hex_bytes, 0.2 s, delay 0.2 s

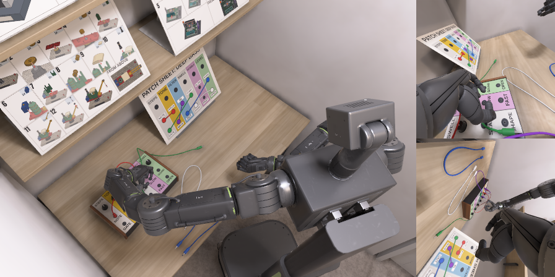R 203 1207 621, -58 36 73, -79 -3 -62, 12, tips 14 22 90, 14 57 92, 6 37 62, -9 33 56, -18 33 50. L -166 1262 537, 35 93 -11, -31 0 -95, 12, tips 14 -22 90, 14 -57 92, 5 -37 62, -8 -34 55, -18 -33 50. Base. Camera 2187, 5 86 51, 100 -6 0

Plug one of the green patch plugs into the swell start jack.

800800800800800800D868008008008008008008008008008008008008008008007BF800887800800800D97800800800800800800800800800800800800800800800800800800
